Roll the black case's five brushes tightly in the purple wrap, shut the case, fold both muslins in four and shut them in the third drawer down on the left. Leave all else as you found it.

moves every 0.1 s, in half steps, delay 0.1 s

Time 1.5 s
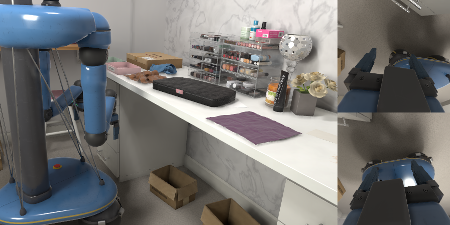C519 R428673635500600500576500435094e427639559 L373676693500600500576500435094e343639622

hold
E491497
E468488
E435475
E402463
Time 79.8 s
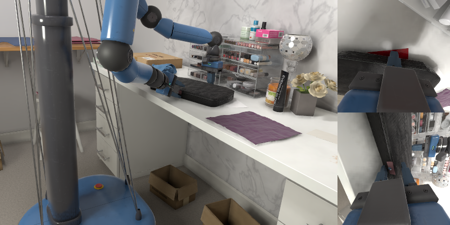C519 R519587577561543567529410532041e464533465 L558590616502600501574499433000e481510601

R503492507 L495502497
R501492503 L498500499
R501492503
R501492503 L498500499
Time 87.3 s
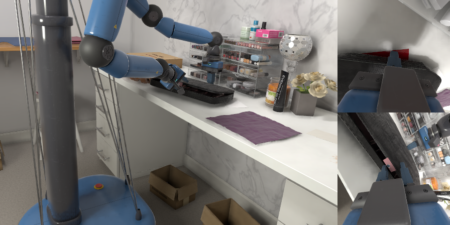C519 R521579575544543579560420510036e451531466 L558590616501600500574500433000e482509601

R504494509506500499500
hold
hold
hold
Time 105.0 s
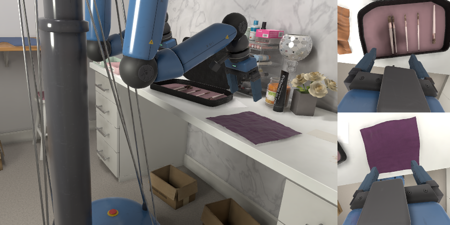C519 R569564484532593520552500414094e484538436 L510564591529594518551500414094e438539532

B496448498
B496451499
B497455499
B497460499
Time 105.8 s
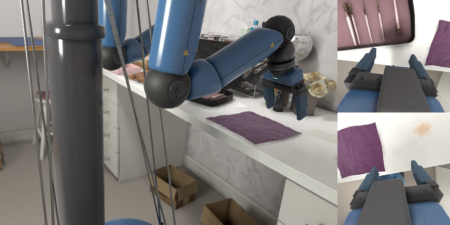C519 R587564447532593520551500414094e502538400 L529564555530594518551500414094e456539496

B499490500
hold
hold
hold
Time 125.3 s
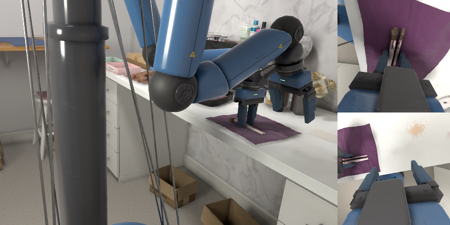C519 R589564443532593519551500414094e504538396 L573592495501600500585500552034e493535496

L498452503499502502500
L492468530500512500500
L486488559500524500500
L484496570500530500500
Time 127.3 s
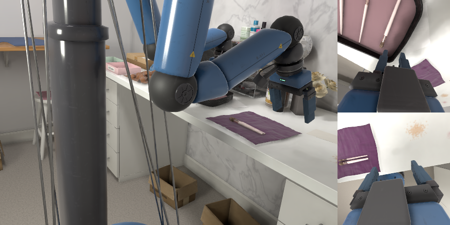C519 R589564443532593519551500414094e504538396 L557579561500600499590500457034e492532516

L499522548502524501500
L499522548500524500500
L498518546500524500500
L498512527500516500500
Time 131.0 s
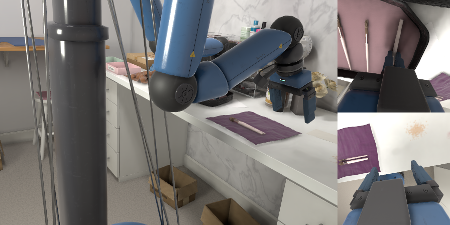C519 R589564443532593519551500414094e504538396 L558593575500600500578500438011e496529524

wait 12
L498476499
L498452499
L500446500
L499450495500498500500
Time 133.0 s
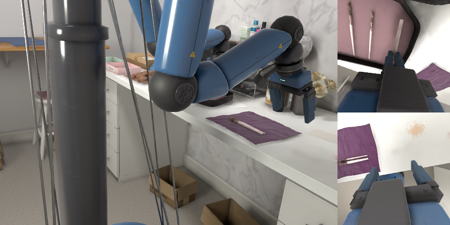C519 R589564443532593519551500414094e504538396 L557581569500600500583500445010e494531520

L497496442500474500500
L498496445500474500500
L498496445500474500500
L496496444500474500500
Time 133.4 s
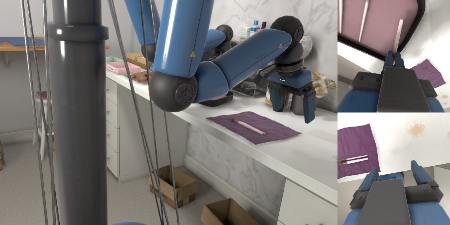C519 R589564443532593519551500414094e504538396 L557580557500600501593500463010e490534514

L498496445500474500500
L499496443499474502500
L497496442498474499500
L499498443498474499500
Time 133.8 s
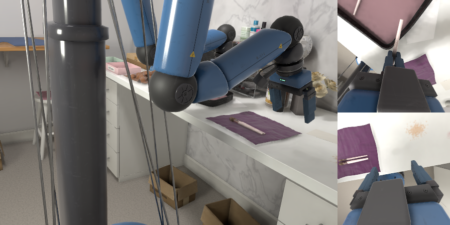C519 R589564443532593519551500414094e504538396 L556579544500600501598501482010e486536508

L506502443500476500500
L512506440500478500500
L515506439500478500500
L515506439500478500500
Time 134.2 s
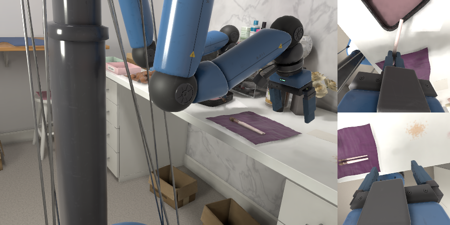C519 R589564443532593519551500414094e504538396 L557579531500600501600500501010e484537504

L513508438498478499500
L513508438498478499500
L515508439500478500500
L515508439499478502500
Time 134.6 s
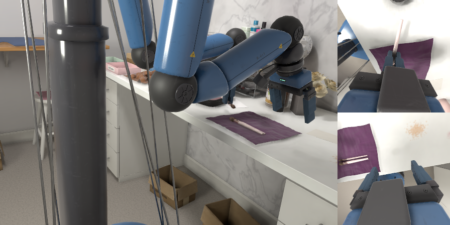C519 R589564443532593519551500414094e504538396 L561581517500600501598500518010e484537501

L515508439497478501500
L515506439498476499500
L515506439500476500500
L516506438500478500500
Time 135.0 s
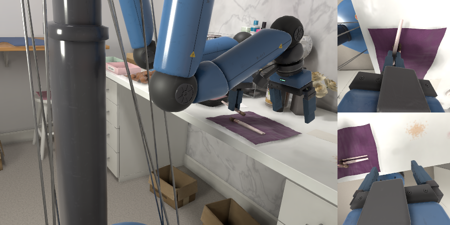C519 R589564443532593519551500414094e504538396 L564583504499600500593500536010e485537498

L516508438500478500500
L513510443498480499500
L509518466498488499500
L503528490
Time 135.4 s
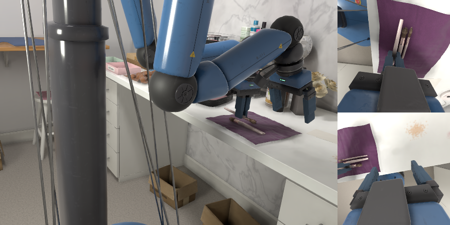C519 R589564443532593519551500414094e504538396 L567585490499600500586500551010e489536495

L500532500
L497530501
L500520500
L500512500
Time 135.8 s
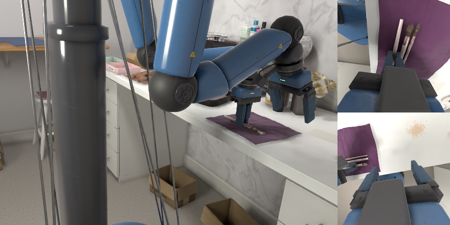C519 R589564443532593519551500414094e504538396 L568591489499600500585500552010e488536495

L500506500
L500506500
hold
L500500500
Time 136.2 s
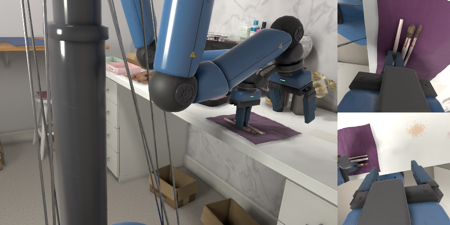C519 R589564443532593519551500414094e504538396 L568594489499600500585500552010e488536495

hold
hold
L498498499500500500507
hold
L497500498
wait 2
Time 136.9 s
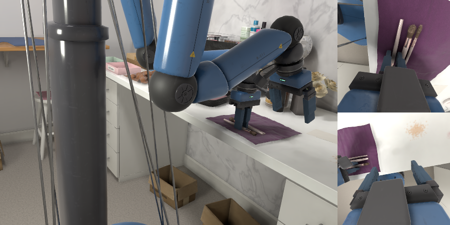C519 R589564443532593519551500414094e504538396 L567594489500600500585500552017e488536495

hold
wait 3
L499490502
L499482502
L500478500501500498500
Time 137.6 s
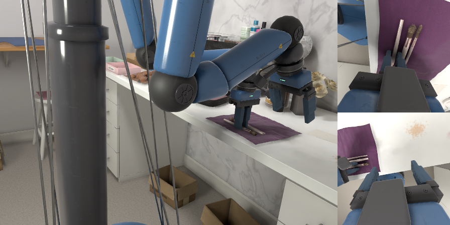C519 R589564443532593519551500414094e504538396 L567592489499600500585500552017e488536495

L500480500501500498540
L502486504500500500540
L507492509500500500540
L510496511500500500540
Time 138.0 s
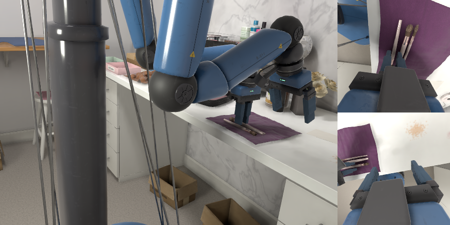C519 R589564443532593519551500414094e504538396 L568589489500600500585500552017e488536495

L511498509500500500540
L511500509500500500530
L511500509
L509502508
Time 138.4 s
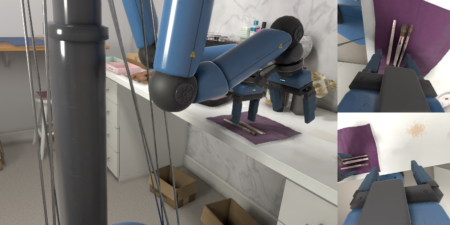C519 R589564443532593519551500414094e504538396 L570588492500600500585500552066e490536495

L509504508
L506510506
L501518503
L500522500
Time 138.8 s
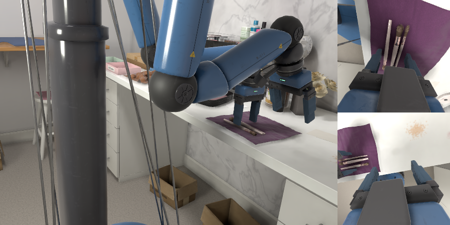C519 R589564443532593519551500414094e504538396 L572590493500600500585500552066e492535496

L500518500
L500510500
hold
hold
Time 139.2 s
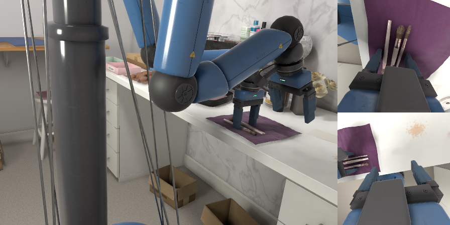C519 R589564443532593519551500414094e504538396 L572594493500600500585500552066e492535496

hold
L498500499500500500497
L498500499500500500496
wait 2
L500500500500500500497
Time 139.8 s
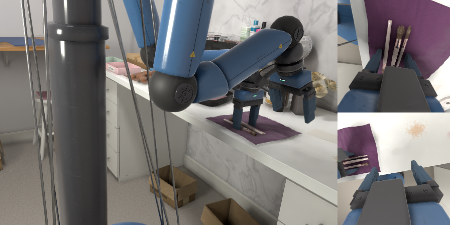C519 R589564443532593519551500414094e504538396 L572594493500600500585500552062e491535496

hold
L500498500500500500497
hold
L500500500500500500497
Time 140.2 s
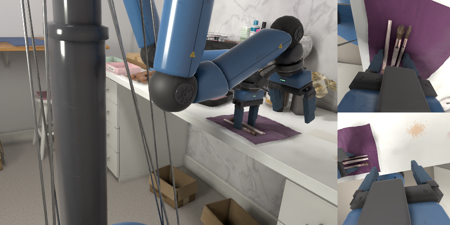C519 R589564443532593519551500414094e504538396 L572594493500600500585500552056e491535496

hold
L500500500500500500497
hold
L500498500500500500497
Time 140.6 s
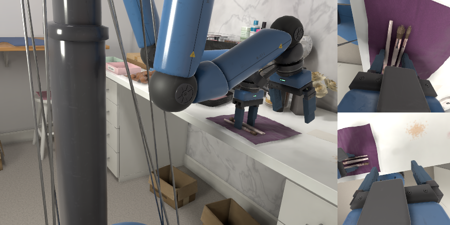C519 R589564443532593519551500414094e504538396 L572594493500600500585500552050e492535496

hold
L500500500500500500497
hold
L500500500500500500497
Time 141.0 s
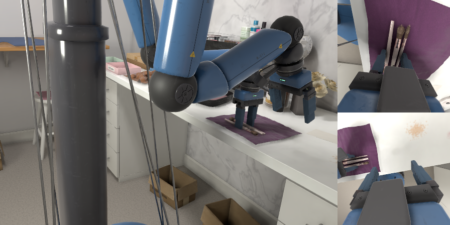C519 R589564443532593519551500414094e504538396 L572594493500600500585500552044e492535496

hold
L500500500500500500497
hold
L500498500500500500497
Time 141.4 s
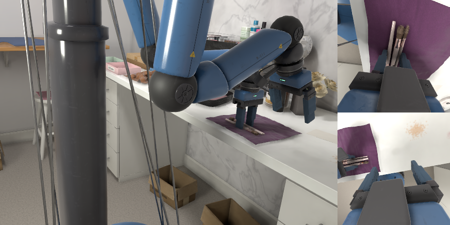C519 R589564443532593519551500414094e504538396 L572594493500600500585500552038e492535496

hold
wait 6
L500500500500500500506
hold
hold
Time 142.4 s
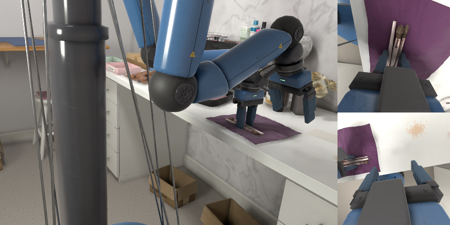C519 R589564443532593519551500414094e504538396 L572594493500600500585500552035e492535496

hold
hold
hold
hold
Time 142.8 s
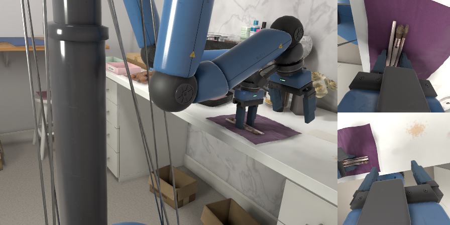C519 R589564443532593519551500414094e504538396 L572594493500600500585500552041e492535496

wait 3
L500478500
L500456500
L500448500
L497452505500502500537
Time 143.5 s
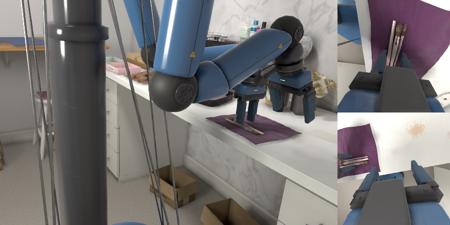C519 R589564443532593519551500414094e504538396 L572587493500600500585500552041e492535496

L489468531500512500500
L479486555499522502500
L476496567499526502500
L475496569500528500500
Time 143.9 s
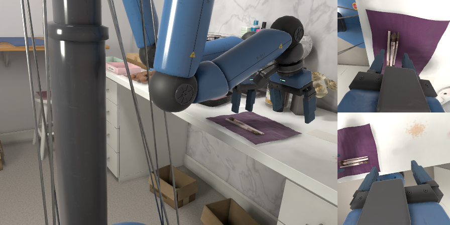C519 R589564443532593519551500414094e504538396 L569581501500600500591500542058e490535497

L475496566500528500500
L476494567500528500500
L476496567502526501500
L476496567502526501500
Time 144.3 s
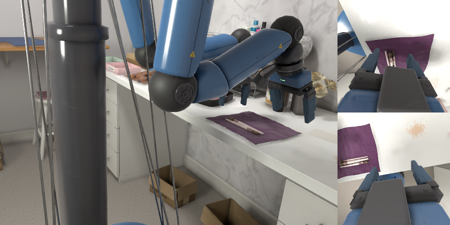C519 R589564443532593519551500414094e504538396 L563581516500600499598500522078e486536501

L476496567500528500500
L476494567500528500500
L475494566503528499500
L476494567503528499500
